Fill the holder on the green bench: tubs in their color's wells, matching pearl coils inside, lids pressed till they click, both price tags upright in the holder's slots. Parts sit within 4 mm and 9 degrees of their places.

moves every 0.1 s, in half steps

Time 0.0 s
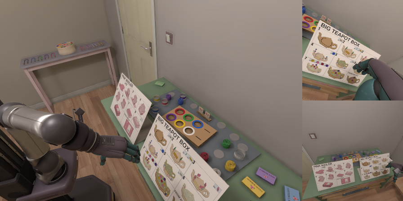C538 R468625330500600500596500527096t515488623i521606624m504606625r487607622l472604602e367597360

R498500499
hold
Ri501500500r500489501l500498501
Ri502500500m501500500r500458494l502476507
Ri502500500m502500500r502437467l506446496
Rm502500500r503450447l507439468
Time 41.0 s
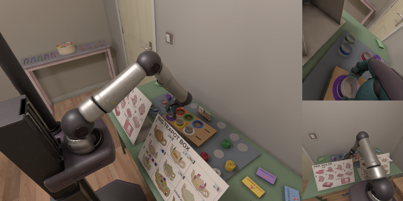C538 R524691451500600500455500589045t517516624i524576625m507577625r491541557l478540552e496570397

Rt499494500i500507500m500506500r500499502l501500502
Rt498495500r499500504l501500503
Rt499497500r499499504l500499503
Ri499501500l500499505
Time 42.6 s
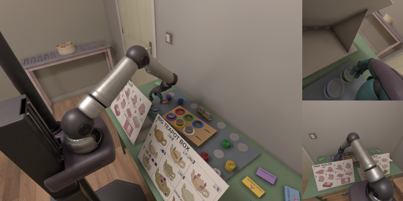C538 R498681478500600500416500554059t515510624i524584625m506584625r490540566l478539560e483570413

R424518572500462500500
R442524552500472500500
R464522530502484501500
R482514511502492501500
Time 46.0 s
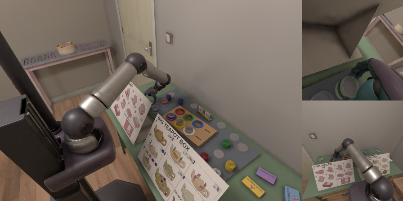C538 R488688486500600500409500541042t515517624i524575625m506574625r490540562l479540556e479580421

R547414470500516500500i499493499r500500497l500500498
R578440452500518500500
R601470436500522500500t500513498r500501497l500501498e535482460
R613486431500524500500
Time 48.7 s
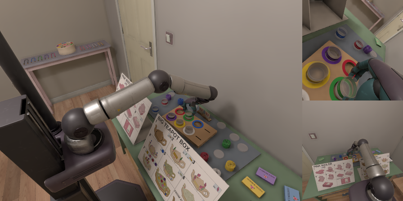C538 R553685448500600499438501579042t516517624i524575625m506574625r490543556l478542551e504590395

hold
hold
R498506499502500501500
R498510499503500502500
R498516499
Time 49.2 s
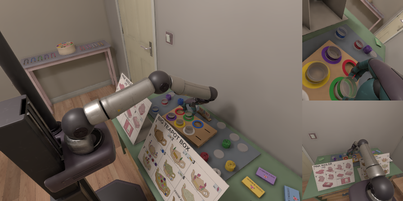C538 R553686448500600500438499579042t516517624i524575625m506574625r490543556l478542551e504591395

R498516499
R498518499
R500518500
R499516497
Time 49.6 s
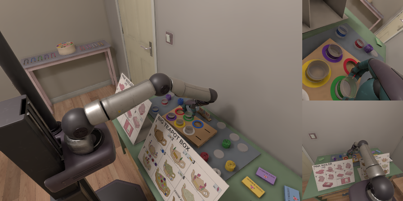C538 R553689449500600501438499579042t516517624i524574625m506573625r490543556l478542551e505594395

R499516497t501510499i499495499m500496499
R498516496t500504500i500498500m500499500
Rt500499500i500502500m500502500
Rt500498499i500504500m500504500
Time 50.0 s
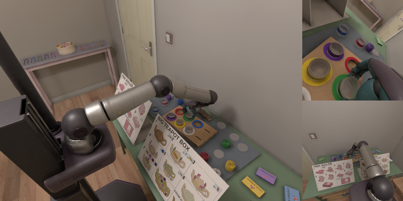C538 R553691448499600501438499579046t515514625i524575625m506574625r490543556l478542551e505596395

Rt500497499i500506500m500506500
Rt500496500i500507500m500507500r500498504l501498503
Rl500499503
R498498499i500502500r500498507l501498505
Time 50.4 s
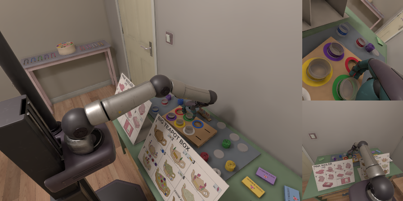C538 R553691448499600501438499579058t515509624i524582625m506581625r490541559l478540554e505596395

R498494499t500501500r500500504
R498478499t500502500r500500502l500500502
R494460503t499500500i500502500m500502500r500500502l500500502
R473446526500498500500
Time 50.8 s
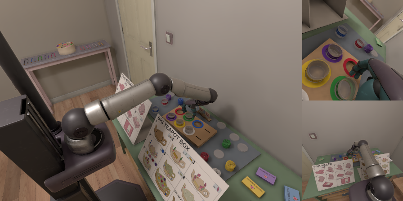C538 R553688449500600501438499579058t515510624i524583625m506583625r490541563l478540557e505594395

R449444554t500499500r500500502
R426454582500496500500r500500502l501500502
R412468597500494500500
R405484605500492500500t500501500e454480561
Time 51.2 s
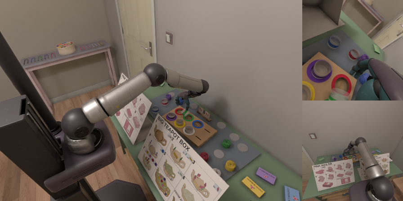C538 R542681462500600501436499577060t515509624i524584625m507584625r490541565l479539559e500585400

R404494607500492500500r500499501
R403498606500492500500
R404502604500494500500
R407508601500494500500
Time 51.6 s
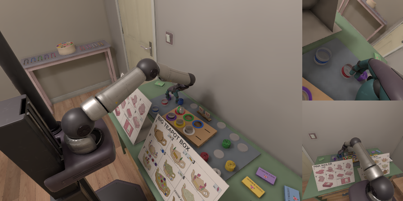C538 R526681480500600500433500574060t515509624i524584625m507584625r490540566l479539560e492584410

R417514593500494500500
R434522571
R455524546
R475518523
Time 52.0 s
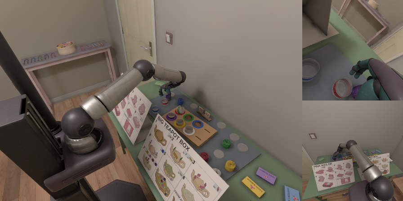C538 R516684492500600500431500573060t515509624i524584625m507584625r490540566l479539560e487588417

R491508508
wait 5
R500498496
hold
hold
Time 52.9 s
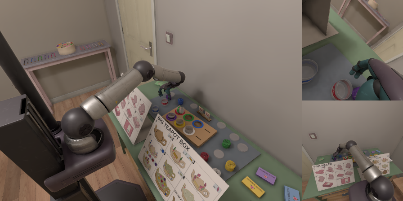C538 R515685492499600500431500573060t515509624i524584625m507584625r490540566l479539560e487589418

R500514496500498500500
R499532495t500501500
R498544496t500506500i499497500m500498500r500500499
R499540497t500503500r500501500
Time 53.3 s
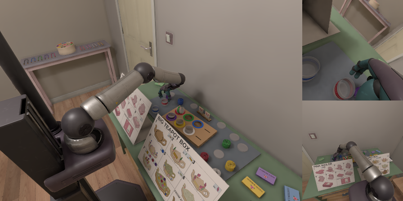C538 R515689492499600500431500572058t515511624i524584625m507583625r490540566l479539560e487593418

R499526497t500505500m500498500r500500499
R499512497501500498500t500500501i501500500m500500501r500500501
Rt500499500i501500500m500499500
Rt500504500i500495500m500495500
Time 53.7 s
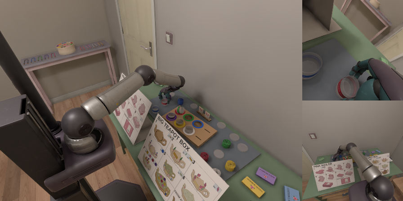C538 R516693492500600500431500572054t515513625i524582625m506582625r490540566l479539560e488595418

Rt500504500m500490500
Rt500504500i500495500m500495500
Rt500504500i500495500m500495500r500500499
Rt500499500i500495500m500501500
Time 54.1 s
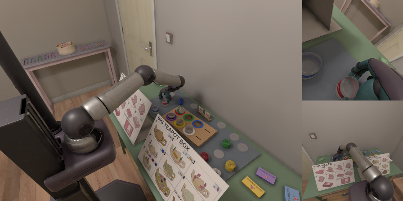C538 R515693492500600500431500572044t515516625i524576625m506575625r490540566l479539560e487595419

Rt500503500i500499500m500498500
Rt501509499i499498500m500497499r500500498l500500498
Rt501515497i499496499m500494498r500500497
R499496497i499494499r500500497l501500497
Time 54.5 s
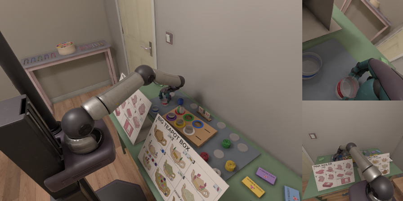C538 R516693492500600500431500572042t515518624i524576626m506574625r490540564l479540558e488595418

R500482496t501514498i500492499m500492499r500500497
R502464492m500492498r500500497l501501498
R517442478i499492499r500500497l500500498e501460491
R534432457r500500497l500500498
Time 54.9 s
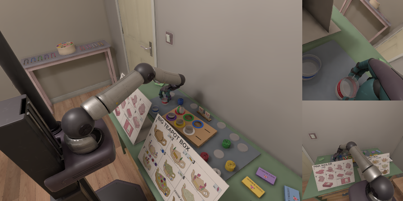C538 R516689491500600500431500572042t515517624i524575626m507573625r490540561l479540555e487591418

R557438436
R573456417r500501497l500501498
R583476407
R585492404
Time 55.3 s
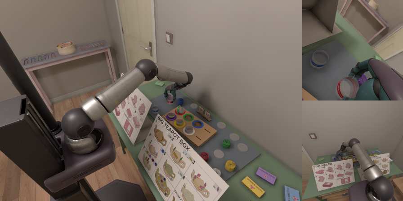C538 R527681480500600500431500572042t515517625i524575626m507573625r490541558l478541553e492585411

R580504408r500501499l500501498
R573516417
R553524436
R536526458m499494499r499501499
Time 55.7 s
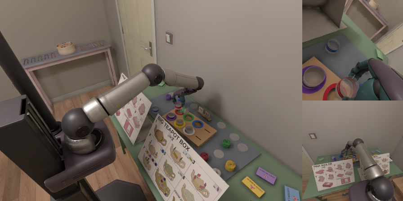C538 R539682467500600501431500572042t515518624i524575626m507574625r490541557l478542551e498588404

R516524477
hold
hold
hold
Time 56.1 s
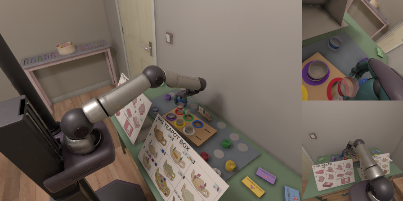C538 R541682464501600500431501572042t515519624i524576626m506575626r490542556l478542551e499589403

hold
R497532494
R498540492504500505500
R499548490
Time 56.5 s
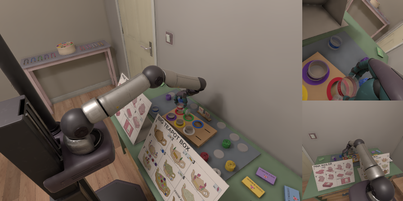C538 R541682464502600500431501572042t515519624i524577626m506575626r490542556l478542551e499589404

R499556490505500507500
R499560490
R498562492
R496564491
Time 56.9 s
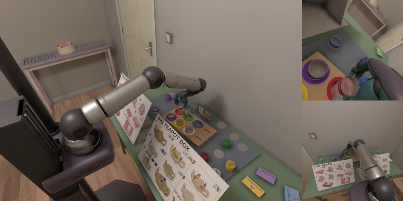C538 R542682464503600501431501572042t516520623i524578626m506576626r490542556l478542551e499590403

R496568491
R503504502500500500500
hold
hold
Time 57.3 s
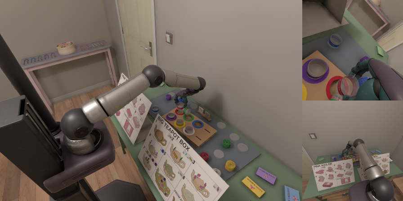C538 R542682465504600499431504572042t516520624i524578626m506576626r490542556l478542551e498588404

hold
hold
hold
R497502498
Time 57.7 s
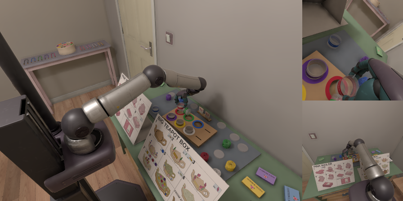C538 R543682465503600500431502572042t516520624i524577626m506575626r490542556l478542551e499588403

R492496502
R482484511501502503500t499512498i499491499r500501500
R468474523502506501500
R441468547503512502500
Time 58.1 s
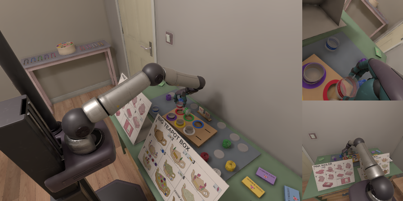C538 R540680467503600501432501574042t515518624i524576626m506574626r490543556l478542551e498586403

R416478567505518503500
R400504579505522503500
R401534577506522501500e462480538
R422564559504520500500
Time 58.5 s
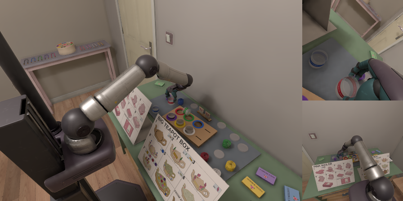C538 R525681480501600503441498581042t515518624i524576626m506574626r490543556l478542551e492578408

R450580536504516500500
R476574514502512501500
R489554503t500510498i500495499m500495498
R496530500t500503500i500498500m500498500
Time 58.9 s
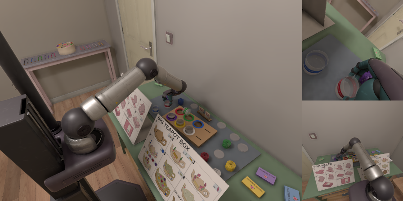C538 R520692483501600504447497585042t515518624i524576626m506574626r490543556l478542551e491583411

Rt500499500i500501500m500501500
Rt500497500i500504500m500503500
Rt500496500i500506500m500505500
Rt501492500i500507500m500510500r500499502l500498504
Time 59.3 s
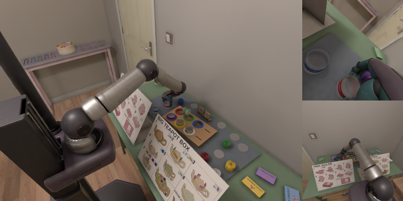C538 R520694484501600504447497585050t515514624i524581626m506578626r490543556l478542551e492585411

Rt500494500i500504500m500507500r500498506l500499503
Rt500497500r500499504l501498506
R499496497
R499486497r500500502l500500503
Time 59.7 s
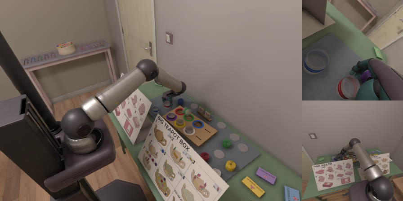C538 R520694484501600504447497585059t515510624i524584626m506584626r490541561l479539557e492585411

R499472497l500500502
R499450497r500500502
R500434496r500500502
R500432496r500500502l501500501
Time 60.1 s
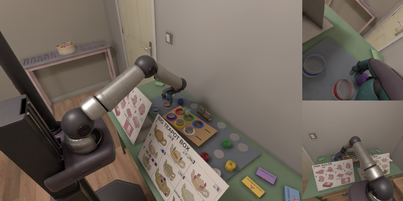C538 R520686484501600504447497584059t515510624i524584626m506584626r490541564l478539559e491580410

R502442497r500500502
R499462497
Rr500499501
Rr500499501
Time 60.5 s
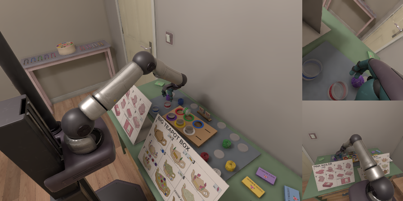C538 R520680483501600504447497585059t515510624i524584626m506584626r490541565l479539559e489575409

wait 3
R498500503503504499500
R497500514504510498500
R494502527504518498500
R494502538505526496500
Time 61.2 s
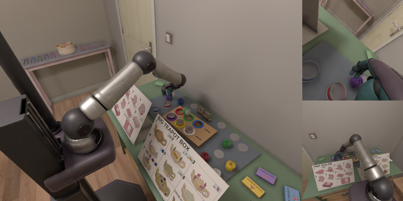C538 R520680486502600505450497587059t515510624i524584626m506584626r490540566l479539559e489575409

R491504548507536495500
R493504553508544493500
R493506553508552493500
R500506548508558491500
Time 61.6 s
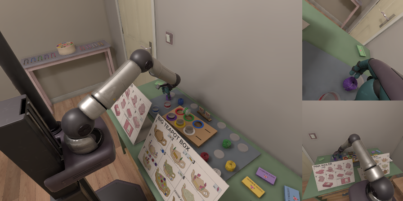C538 R519681494507599508471494596059t515510624i524584626m506584626r490540566l479539559e486573412

R513510533506562485500
R536514514503564479500
R558516487498564471500
R577516461493564464500
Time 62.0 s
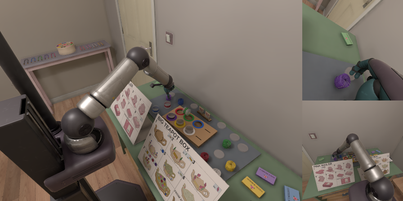C538 R524684498519598505505494600059t515510624i524584626m506584626r490540566l479539559e483572414

R586512434487562458500e485496510
R587508416484560456500e491500508
R580504401478558458500e493500505
R569498392476554461500e492500507
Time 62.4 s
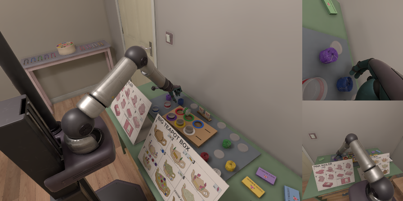C538 R539685486539591487538496592059t515510624i524584626m506584626r490540566l479539559e481571415

R555492391474550465500e492500507
R543488393475544467500e494500506
R532486403475538472500e494502506
R523486416479532476500e497504505
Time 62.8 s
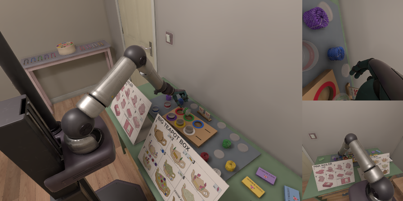C538 R547684468549579464561499580059t515510624i524584626m506584626r490540566l479539559e480571416

R514486432482526483500e497504505
R507488451486518488500e498504503
R503492470
R502496485496504495500
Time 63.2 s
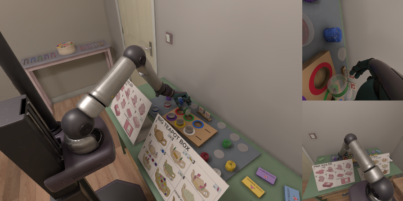C538 R549682459550572451570500572059t515510624i524584626m506584626r490540566l479539559e479571417

hold
hold
hold
R499508497
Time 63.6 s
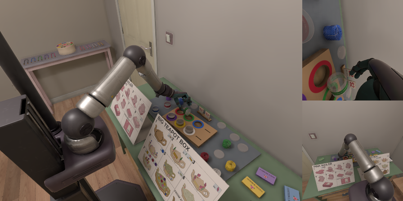C538 R549682458550571451570500571059t515510624i524584626m506584626r490540566l479539559e479571417

R499520497
R498530499
R498534499502502501500
R498534499
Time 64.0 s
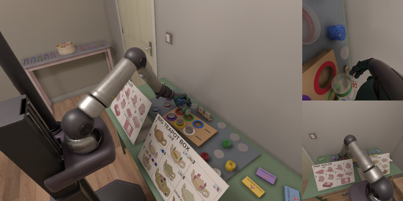C538 R549686458550571451570500571059t515510624i524584626m506584626r490540566l479539559e480574418

R499532497
R499522497
hold
hold
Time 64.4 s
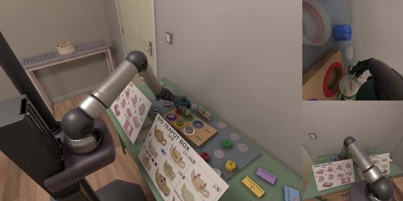C538 R549690458550571450571500571059t515510624i524584626m506584626r490540566l479539559e481578419

Rt500503500i500497500m501496500
Rt500505500i500499500m501497499
Rt500503500i500497500
Rt500504500m500498500
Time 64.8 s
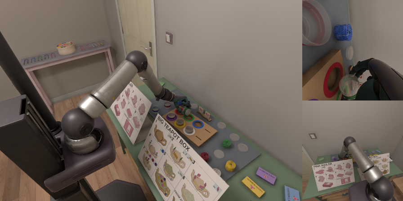C538 R549690458550571451571500571053t515513624i524582626m507581625r490540566l479539559e481578419

Rt500504500i500496500m500495500
Rt500504500i500495500m500493500
Rt500504500i500494500
Rt500499500i500494500m500501500
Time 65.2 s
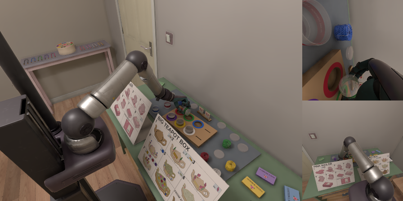C538 R549690458550571451571500571045t515516625i524577626m507576625r490540566l479539559e481578419

Rt500502500i500498500m500499500
Rt501508499i499497499m500496499r500500499l500500499
Rt501514498i499495499m499494499r500500497l500500497
Rt501514498m499494499l501500497
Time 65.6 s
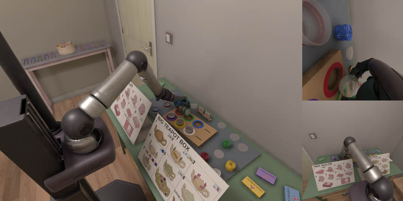C538 R549690458550571451571500571044t515517624i524575626m506576625r490540565l479539558e481578419

Rt501514498i499493499m500493499r500500497
R499492497r500500497l501501498
R499486497m500493498l500500498
R499474497t500514498r500500497l500500498
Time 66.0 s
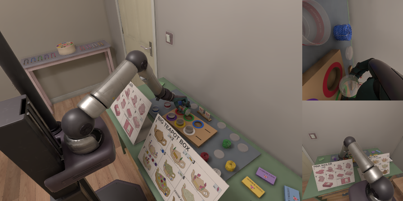C538 R549690458550571450571500571043t515517624i523575626m506575626r490540561l479540555e480577419

R499462497i500493499l500500498
R499442497r500501497l500501498
R499426497
R499418497
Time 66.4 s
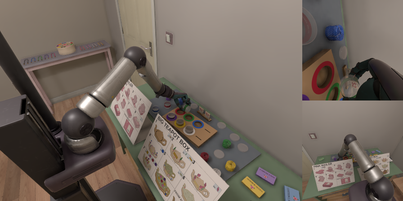C538 R549682458550571451571500571043t515517624i524575626m506575625r490541558l479540553e479571417

R499420497r500501498l500501498
R499444497
hold
Rr499502499
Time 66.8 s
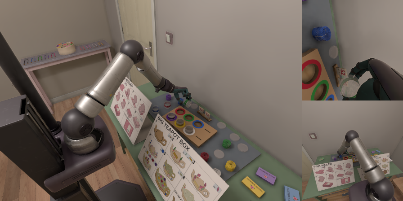C538 R549672458550571451571500571043t515517624i524575626m506575625r490541556l478541551e478564413

hold
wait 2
R504502498503500502500
R509506496509500508500
R516514496517498514500e515498486
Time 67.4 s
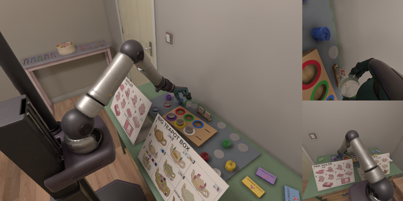C538 R549672458549573452571500571043t515517624i524575626m506575625r489543556l478541551e478564413

R522520494527498522500e519496479
R526524492532498528500e524494474
R528524488541500533500e532494465
R527520485545500537500e536492458
